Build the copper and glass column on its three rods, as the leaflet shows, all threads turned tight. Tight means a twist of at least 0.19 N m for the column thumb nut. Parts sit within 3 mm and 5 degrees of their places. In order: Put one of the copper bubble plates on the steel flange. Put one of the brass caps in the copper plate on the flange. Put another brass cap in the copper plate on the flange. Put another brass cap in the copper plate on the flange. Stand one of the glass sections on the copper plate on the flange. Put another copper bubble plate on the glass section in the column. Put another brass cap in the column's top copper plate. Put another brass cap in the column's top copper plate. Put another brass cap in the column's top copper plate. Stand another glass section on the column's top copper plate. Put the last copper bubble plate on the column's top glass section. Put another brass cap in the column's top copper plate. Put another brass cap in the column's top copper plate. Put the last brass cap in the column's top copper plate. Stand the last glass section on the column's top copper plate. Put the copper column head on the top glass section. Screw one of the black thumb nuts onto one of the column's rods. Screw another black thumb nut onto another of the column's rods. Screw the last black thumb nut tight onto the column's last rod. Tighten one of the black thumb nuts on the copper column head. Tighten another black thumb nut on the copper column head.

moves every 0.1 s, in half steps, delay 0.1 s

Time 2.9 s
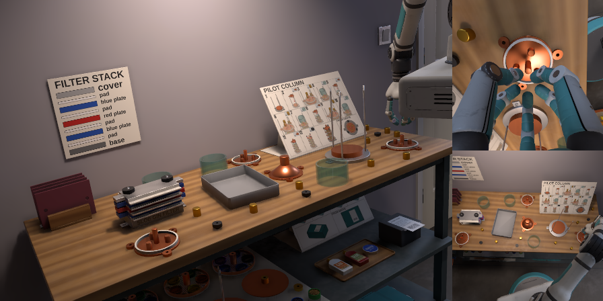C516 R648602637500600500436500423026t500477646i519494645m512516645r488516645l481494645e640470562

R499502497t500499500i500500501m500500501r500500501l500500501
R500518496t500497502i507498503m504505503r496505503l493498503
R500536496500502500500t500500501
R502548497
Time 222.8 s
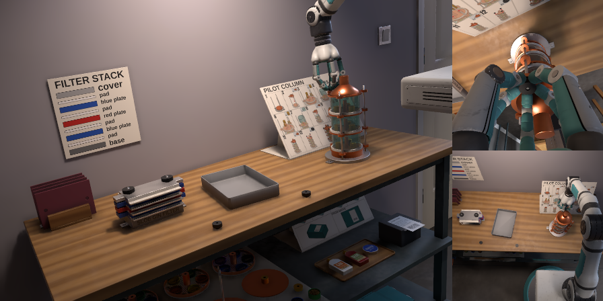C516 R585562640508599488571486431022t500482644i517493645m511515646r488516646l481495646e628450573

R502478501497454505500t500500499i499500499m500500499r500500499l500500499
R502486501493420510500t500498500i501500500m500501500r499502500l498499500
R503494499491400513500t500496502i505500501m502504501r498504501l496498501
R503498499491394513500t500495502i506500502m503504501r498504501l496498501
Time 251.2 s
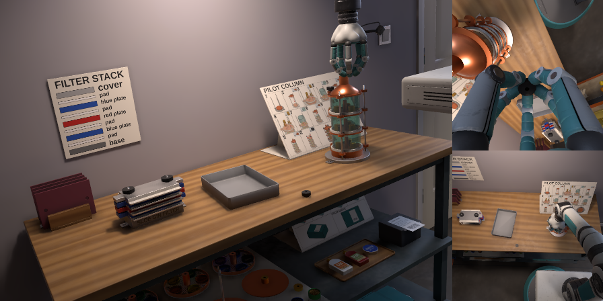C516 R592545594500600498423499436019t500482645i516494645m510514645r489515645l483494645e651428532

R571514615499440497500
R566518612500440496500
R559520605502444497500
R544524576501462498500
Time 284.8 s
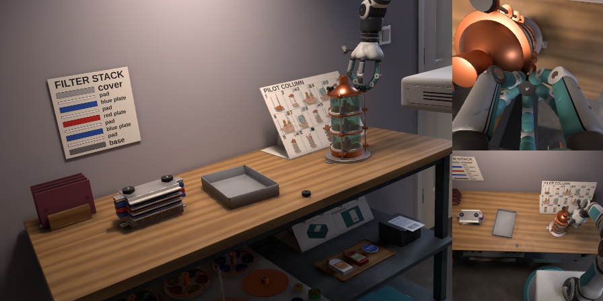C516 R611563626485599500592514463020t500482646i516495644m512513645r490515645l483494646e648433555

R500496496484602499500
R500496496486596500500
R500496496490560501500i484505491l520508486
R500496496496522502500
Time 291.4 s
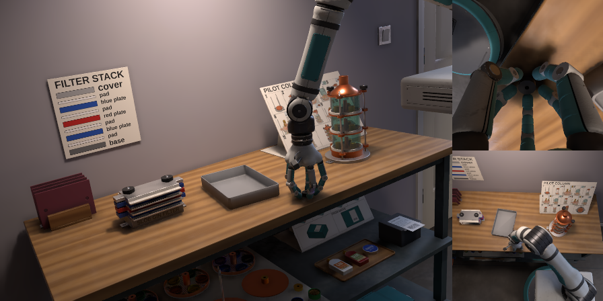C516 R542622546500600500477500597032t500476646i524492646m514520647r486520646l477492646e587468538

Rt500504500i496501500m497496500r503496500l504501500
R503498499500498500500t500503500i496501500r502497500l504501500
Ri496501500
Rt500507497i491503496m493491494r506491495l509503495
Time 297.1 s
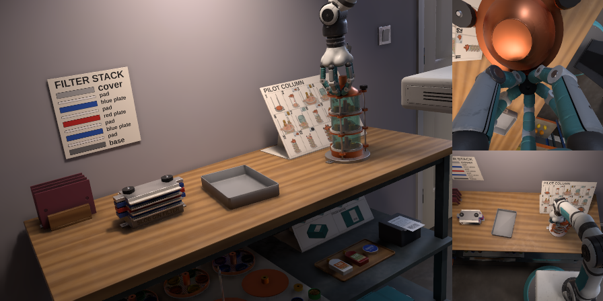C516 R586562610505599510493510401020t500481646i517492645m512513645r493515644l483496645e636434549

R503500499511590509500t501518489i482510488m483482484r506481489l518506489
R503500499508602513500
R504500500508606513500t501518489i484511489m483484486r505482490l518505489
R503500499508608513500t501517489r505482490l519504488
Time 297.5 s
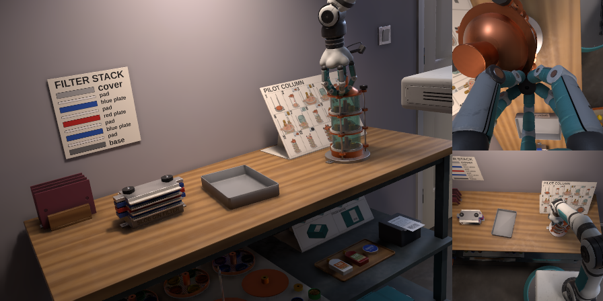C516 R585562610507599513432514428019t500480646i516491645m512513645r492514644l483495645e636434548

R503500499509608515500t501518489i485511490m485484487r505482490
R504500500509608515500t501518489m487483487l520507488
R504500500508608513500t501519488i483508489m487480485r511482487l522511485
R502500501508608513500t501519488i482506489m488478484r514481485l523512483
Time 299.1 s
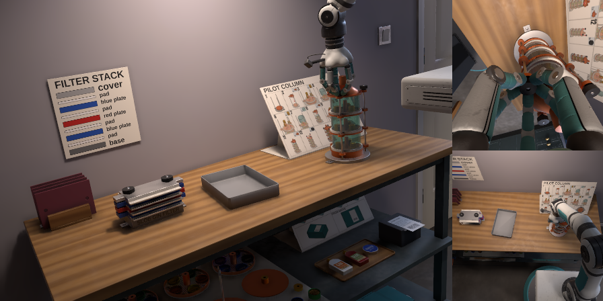C516 R585562610507599513572486568020t500484644i517496644m512515646r490515646l483495644e636434548

R503498499508602513500
R503498499508602513500t501517490i479504487m480477479r514476482
R503498499510602514500
R503498499508582513500
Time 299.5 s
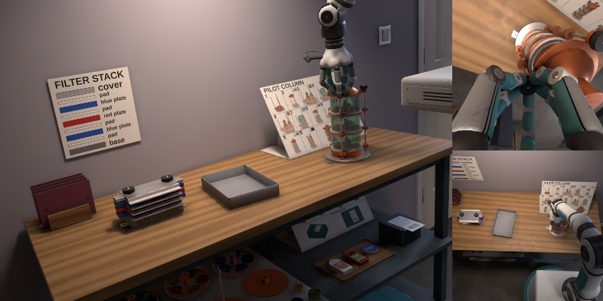C516 R585562610507599513600493499020t500483644i517495645m512514646r491515646l484495644e636434548

R503498499506544506500
Rt501517490m479479480r512477483l520509487
Rt501517490i479506487r512478484
Rt501516490i480505487l519509488
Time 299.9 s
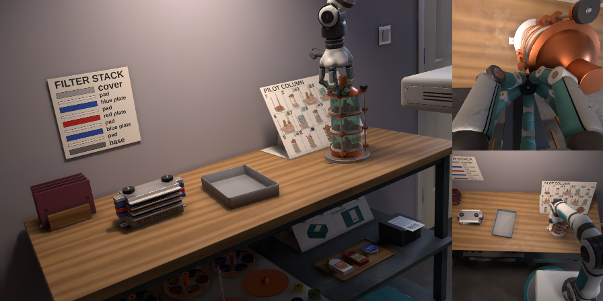C516 R586562610507599513595497470020t500483645i517494645m512515646r491515645l484495644e636434548

R503498499499500502500t501509495i488503493m488488490r507487492l511505494
R503494499t500501499i499500499m499498499r501499499l501501499
R503488499501494498500t500499500i501500500m501500500r499500500l499500500
R502480497501484498500r499500500
R502476497499462494500t500500499m500500499r500500499
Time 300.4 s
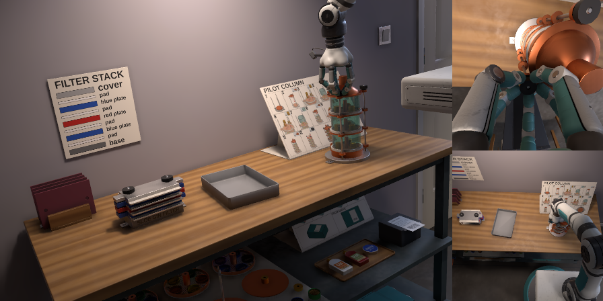C516 R585562610507599513596497472023t500481645i519494646m513516647r490517646l482494645e636434547

R502482497495428490500t500499499i501499499m500500499r500500499l500500499
R501492498494404487500t500496501i504499500m502504500r497503500l496499501
R503498499493398486500t500495502r496504501l495498502
R504498498493396486500t500496502i504499501m501504500l495498502
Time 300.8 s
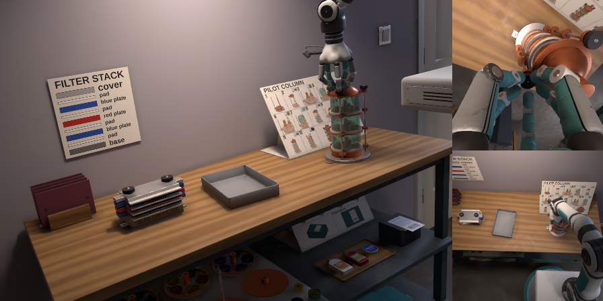C516 R585558610507599514598490519025t500480644i520493645m514517646r489517645l482494644e637433546

R504498498493396486500t500497501r498502501
R504498498493396486500l498499501
R503498499493396486500
R503498499493396486500r499500500
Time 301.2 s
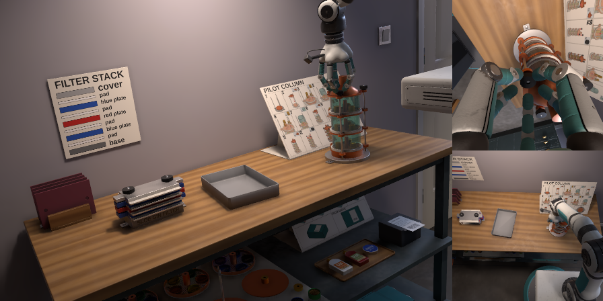C516 R585558610508599514555484582033t500475646i523493646m515520646r486520646l477492646e638433545

R503498499493396486500
R503498499492396483500
R503498499492396483500
R503500499493396486500
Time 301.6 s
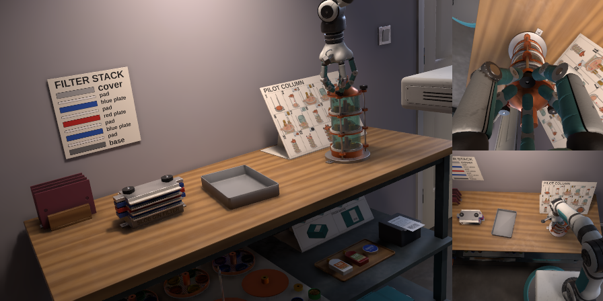C516 R585558610508599514480487597034t500475646i523492646m515520646r485520646l476492646e637433545

R504498500493396486500
R504498500492396483500
R503498499492396483500
R501498498492396483500
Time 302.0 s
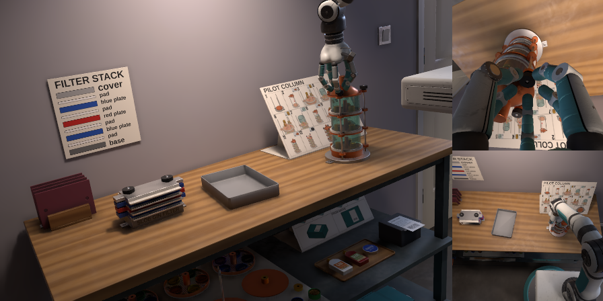C516 R585558610508599515417499555034t500475646i523492646m515520646r485520646l476492646e637433545

R504498498492396483500
R504498498492396483500
R503498499491396485500
R503498499491396485500
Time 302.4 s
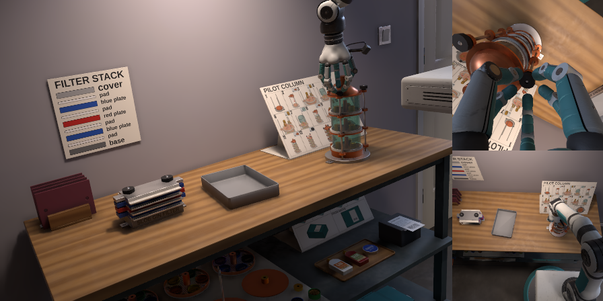C516 R585558610509598516403512481034t500475646i523492646m515520646r485520646l476492646e637433545

R503498499492396483500
R503498499492396483500
R503498499492398483500
R503500499492398483500
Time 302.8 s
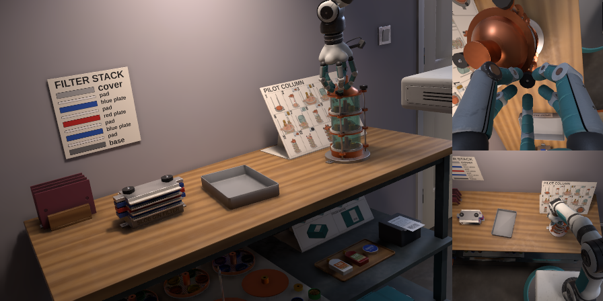C516 R585558610509598516446518418034t500475646i523492646m515520646r485520646l476492646e637433545

R503504499490396482500
R504508500490396482500
R504512500492396483500
R506516502491398485500
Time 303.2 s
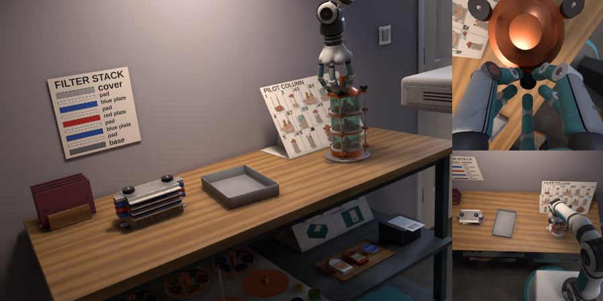C516 R585559610510598517520514403034t500475646i523492646m515520646r485520646l476492646e637433546

R504512500493432488500
R504504500498472496500
hold
R503498499500500500500
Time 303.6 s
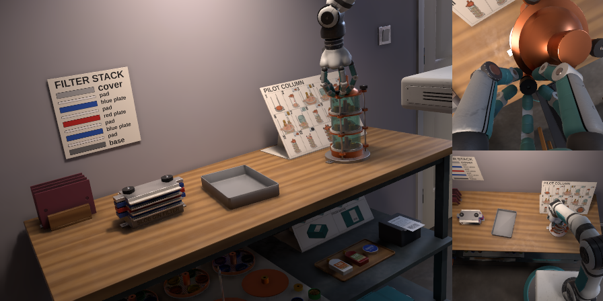C516 R585562610509598517566507425034t500475646i523492646m515520646r485520646l476492646e636433547

R503498499
Rl501500500
Rt500504500i497501500m498497500r502497500l504501500
R503498499500502500500r503497500
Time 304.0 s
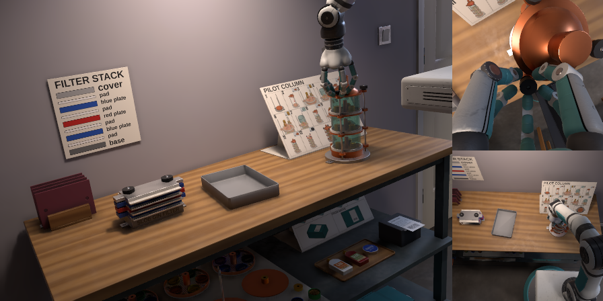C516 R585562610509598517566507425034t500475646i523492646m515520646r485520646l476492646e636434547

R503498499499504502500t500505500i496501500m497496500r503496500l505502500
R503498499497510505500t500504500i496501500m497496500r503497500
R504498500498544511500t500502499i498501499m498498499r502498499l503501499
R504498500502586516500t500506496i490503494m494491494r506492494l510503494
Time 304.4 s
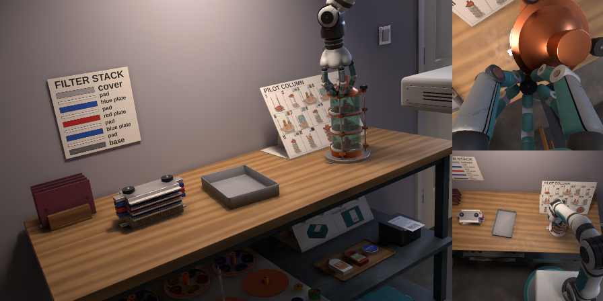C516 R585562610509598515563507423025t500480646i521493647m512517647r488517646l481494647e636434547

R503500499506606516500t500509494i487505492m491489491r508489492l514504491
R503498499507608514500t500510494i486505492m490488491r508488492l516505490
R503496499507606514500t500516491i479507487m485483486r512482487l523507485
R503496499507606514500t500520487i473509481m482478481r516477481l529509478
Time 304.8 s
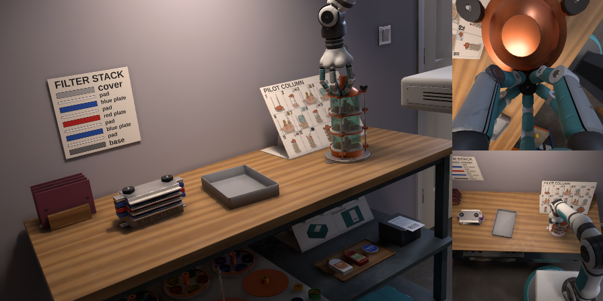C516 R586562610508599513497513401020t500481645i518494645m512514645r490515645l482494646e636434548

R503496499509606515500t500521486m481478480r516477480l530509477
R501496498509606515500t500521487m482479482
R501496498507606514500
R501496498507606514500l530511477
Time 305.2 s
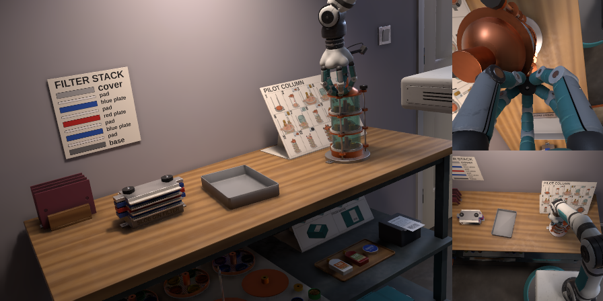C516 R586562610507599513427514434019t500482645i517495644m511513644r490513644l483493645e636434548

R501496498510606514500
R501496498510606514500i475507483r518477480l530512476
R503496499510606514500
R503496499509606515500i476506485r518477479l531512475
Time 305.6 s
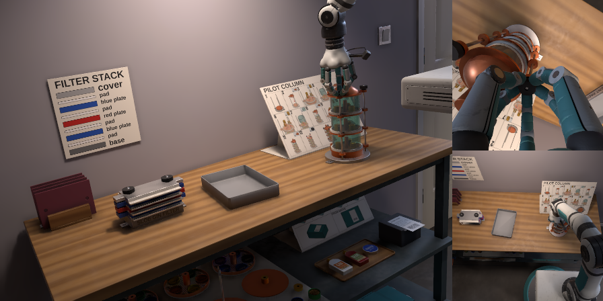C516 R586562610508599512400507506019t500482645i516495643m510514644r489514645l482493646e636434548

R501496498509606515500
R500496500510606514500t500519488i477504486m483479483l531511476
R500496500510606514500
R502496501510606514500
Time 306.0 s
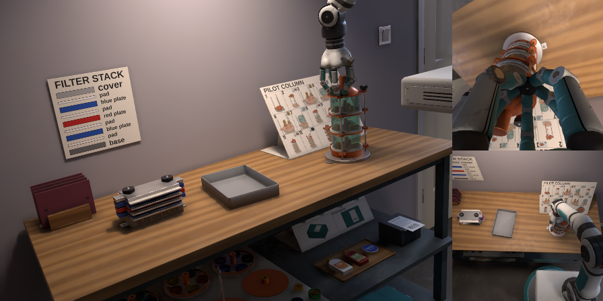C516 R586562610507599512434496575019t500483644i516496643m510515644r489515646l482494646e636434548

R502496501510606514500t500517489i478503487r519476477
R502496501510604514500
R502496501510604514500m482478481r519475477l530511476
R502496501510606514500i476503486m481477479r519474476
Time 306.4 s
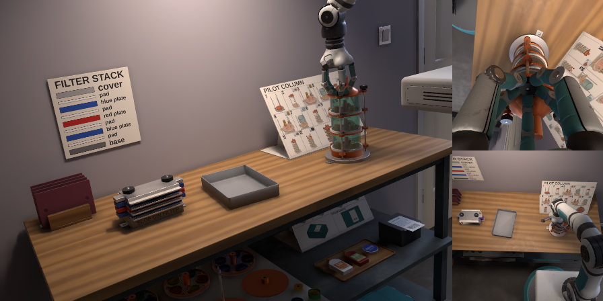C516 R586562610507599512507488599019t500484643i516496643m511515645r489515646l483495646e636434548

R502496501510606514500
R503496499510606514500
R503496499508606513500i475503485m480477478r518473475l530511476
R503496499508606513500
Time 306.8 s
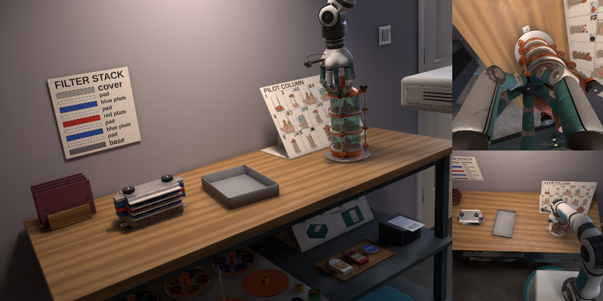C516 R585562610506599512576487563019t500484643i517496644m512515646r490516646l484495645e636434548

R503496499510606511500
R503496499510606511500
R504496500508586510500i474505483m477478477l529510477
R504496500506546506500
